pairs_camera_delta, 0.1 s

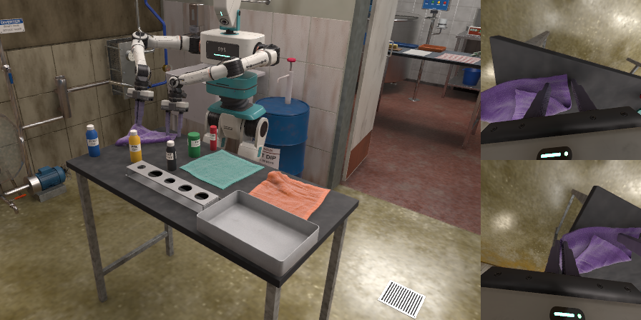R -523 -194 1980, -14 97 22, 91 21 -35, 6. L -339 -132 1958, -9 97 21, 97 13 -20, 50. Base. Camera 791, 3 -89 -45

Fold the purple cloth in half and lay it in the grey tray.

R: position x=+0 y=+0 z=+0 rotation rx=+0.0 ry=+0.0 rz=-0.1 grip=+1 | L: position x=-2 y=+2 z=+2 rotation rx=-0.1 ry=-0.2 rz=+0.4 grip=-13
